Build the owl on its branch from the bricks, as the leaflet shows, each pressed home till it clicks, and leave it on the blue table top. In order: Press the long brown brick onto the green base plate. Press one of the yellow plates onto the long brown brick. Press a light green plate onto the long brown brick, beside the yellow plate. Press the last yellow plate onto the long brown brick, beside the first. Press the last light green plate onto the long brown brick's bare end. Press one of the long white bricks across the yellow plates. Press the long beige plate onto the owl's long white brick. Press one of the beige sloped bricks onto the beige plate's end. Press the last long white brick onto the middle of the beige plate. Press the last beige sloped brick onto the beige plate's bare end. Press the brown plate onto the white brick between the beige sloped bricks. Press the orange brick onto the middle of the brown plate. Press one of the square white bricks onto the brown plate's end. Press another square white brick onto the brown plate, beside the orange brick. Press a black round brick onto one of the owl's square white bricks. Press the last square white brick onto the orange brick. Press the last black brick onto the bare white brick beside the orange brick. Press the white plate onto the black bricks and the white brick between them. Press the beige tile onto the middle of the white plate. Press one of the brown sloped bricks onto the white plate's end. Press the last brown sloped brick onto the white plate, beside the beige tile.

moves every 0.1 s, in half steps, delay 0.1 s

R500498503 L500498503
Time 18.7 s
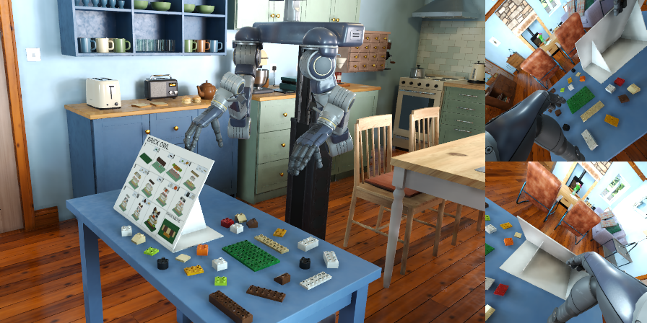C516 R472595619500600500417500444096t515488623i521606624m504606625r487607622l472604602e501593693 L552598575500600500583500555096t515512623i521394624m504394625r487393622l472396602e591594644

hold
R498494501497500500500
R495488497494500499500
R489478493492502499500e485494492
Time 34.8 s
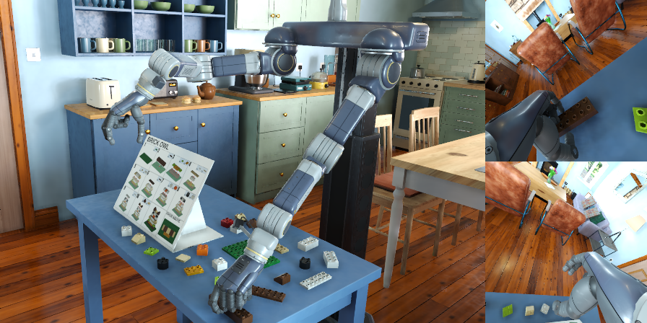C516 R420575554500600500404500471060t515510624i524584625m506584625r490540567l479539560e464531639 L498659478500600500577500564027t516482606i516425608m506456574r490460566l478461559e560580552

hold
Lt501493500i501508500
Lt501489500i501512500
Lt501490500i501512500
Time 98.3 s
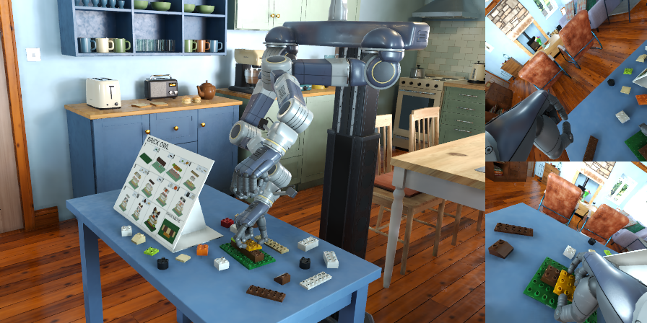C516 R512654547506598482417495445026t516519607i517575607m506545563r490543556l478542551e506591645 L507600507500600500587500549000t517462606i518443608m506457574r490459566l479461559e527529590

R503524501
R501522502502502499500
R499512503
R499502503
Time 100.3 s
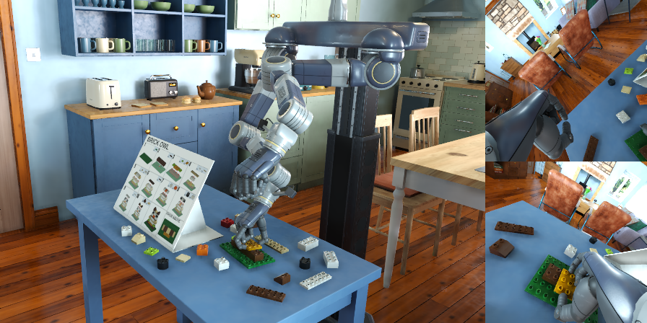C516 R512654547507598483417497445025t517520607i516575606m506545563r490543556l478542551e506591645 L507600506500600501587500549000t517462606i518443608m506457574r490459566l479461559e527529589

hold
R501500502
Rt501518494i502484495
Rt501506498i501494499
Rt500499500i500501500
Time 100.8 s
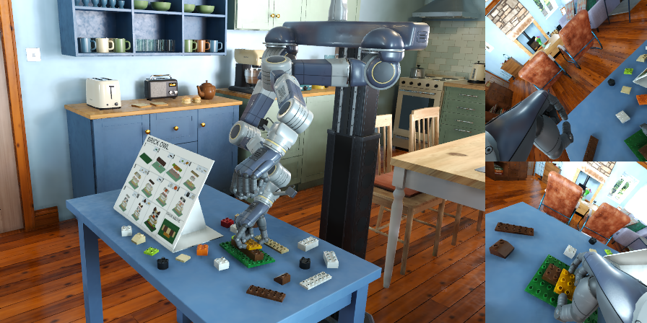C516 R512654547507598483417496445026t517519608i516575606m506545563r490543556l478542551e506591645 L507600506500600500587500549000t517462606i518443608m506457574r490459566l479461559e527529590

R501500502t500498500i500502500
Rt499497500i499503502
Rt499493503i499505506m500499503r500499502l500499501
R500496500501500502500t499495502i499505506m500500506r500496503l500500503
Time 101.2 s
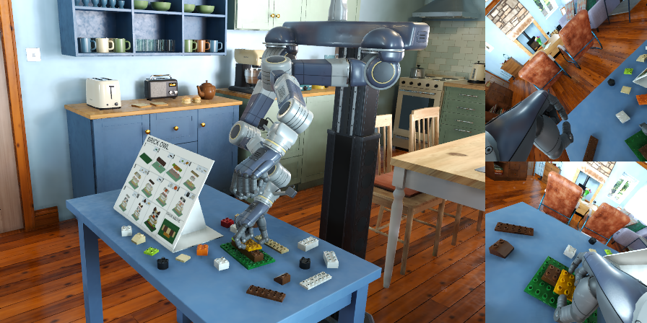C516 R512654548507598482417496445030t516516608i516578608m506545563r490543556l478542551e506591645 L507600506500600500587500549000t517462606i518443608m506457574r490459566l479461559e527529590

R498488497511502505500t499498501i500501501m500499507r500499505l500499504
R493482493519502506500m500500506r500499503
R492480491523502509500m500500505r500500502l501497504
R492480491521502510500r500501504l501498503
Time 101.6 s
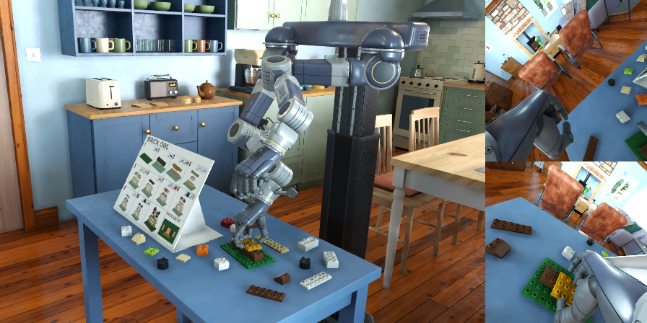C516 R510652547503600492416498446034t515513609i516581611m506544571r490541561l478541555e505589640 L507600506500600500587500549000t517462606i518443608m506457574r490459566l479461559e527529590

R497486495513500505500r500501504l501499503
hold
Rm500500501r500499502l500500501
Rl500500501
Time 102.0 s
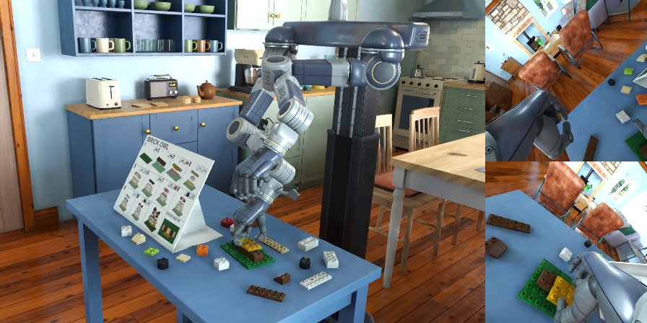C516 R510650546499600500416500446034t515513609i516580611m506544574r490541565l479539559e504586634 L507600506500600500587500549000t517462606i518443608m506457574r490459566l479461559e527529590

Rt501505497i501496497
Rt501506497i500495497
Rt501505498i500496498
Rt501505500i501495500
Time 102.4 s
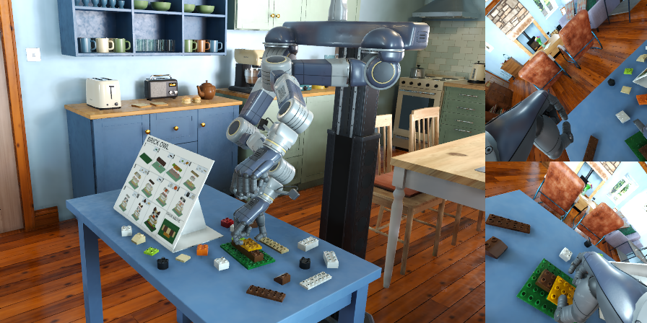C516 R510650546500600500416500446027t516518607i516576608m506544574r490540566l479539560e504586634 L507600506500600500587500549000t517462606i518443608m506457574r490459566l479461559e527529590

Rt501504500i501495500
Ri501495500
Rt500502500i500495500
Ri500495500
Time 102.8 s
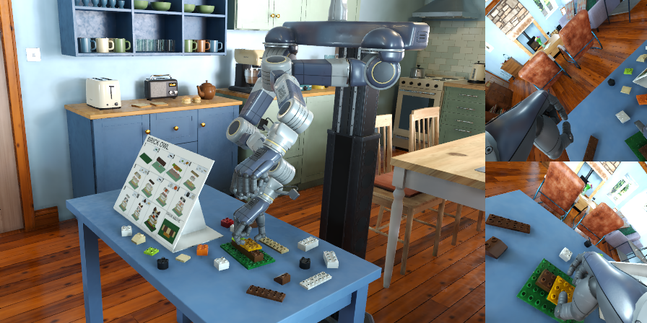C516 R510650546500600500416500446020t517522607i517570608m506544574r490540566l479539560e504586634 L507600506500600500587500549000t517462606i518443608m506457574r490459566l479461559e527529590

Rt500503500i500495500
Rt501503500i501495500
Rt501504500i501495500
Rt501504500i501495500
